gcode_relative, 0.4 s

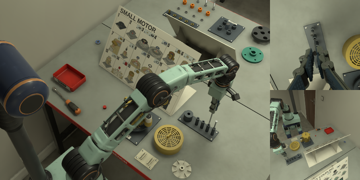R 660 -142 201, 0 0 -100, -100 -7 0, 9. Base. Camera -240 -492 1458, 46 42 -78, 69 -73 1

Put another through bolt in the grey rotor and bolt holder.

G91 G1 X0.6 Y0.0 Z-12.7 A0.2 B-0.2 C0.0 S0.0
